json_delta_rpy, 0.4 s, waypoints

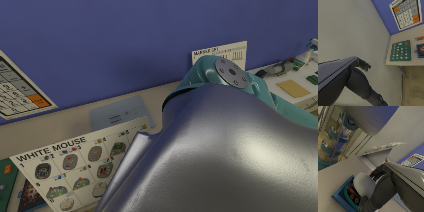R 36 -398 888, 14 12 -98, 71 68 18, 61, tips 16 9 111, 21 86 125, 3 85 126. L 399 459 1250, 0 0 -100, -100 0 0, 96, tips 15 12 123, 21 -106 124, 4 -106 125. Base. Head -69 51. Camera 64 -71 1464, 23 -59 -78, -93 -36 0

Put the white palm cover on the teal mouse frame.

{"right": {"position": {"x": -1.5, "y": 0.8, "z": -12.4}, "rotation": {"roll": -0.1, "pitch": 0.5, "yaw": 0.7}, "grip": 0.49, "thumb": {"thumb_x": -1.1, "thumb_y": 6.0, "thumb_z": -2.3}, "index": {"index_x": -0.4, "index_y": -5.7, "index_z": -0.6}, "middle": {"middle_x": 0.6, "middle_y": -13.3, "middle_z": -2.8}}, "left": {"position": {"x": 0.2, "y": -0.2, "z": 0.1}}}
